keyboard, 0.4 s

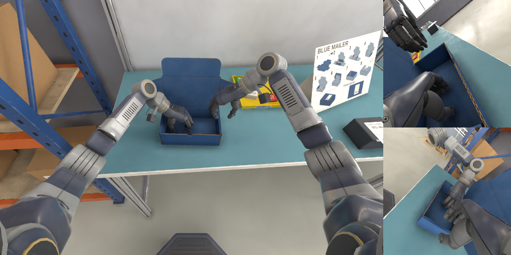R 121 485 441, 0 100 0, -100 0 7, 36, tips 15 21 125, 21 72 125, 4 72 126, -13 73 122, -28 75 110. L -49 591 450, 1 100 -6, -100 1 -6, 36, tips 14 -21 124, 21 -73 125, 4 -72 125, -13 -73 121, -27 -74 109. Base. Head 0 52. Camera 1509, 0 79 62, 100 0 0

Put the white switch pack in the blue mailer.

R> d4 r5 s1 e9 x1 L> r42 w1 z5 thumb 0 1 0
